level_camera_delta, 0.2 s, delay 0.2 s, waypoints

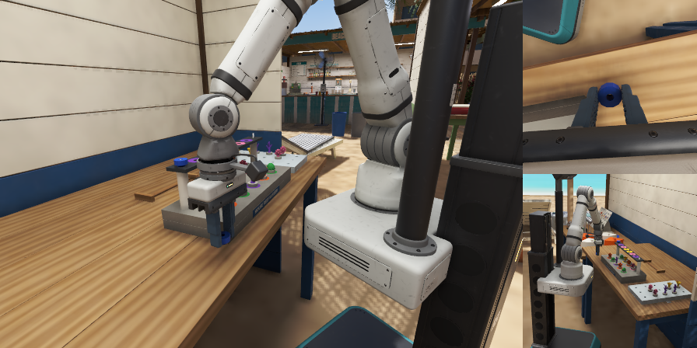R -80 264 439, 0 100 0, -50 0 -86, 29. Base. Camera 314, -1 31 95, 100 2 0

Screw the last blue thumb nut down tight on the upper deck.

R503456534500478500492 B499500500
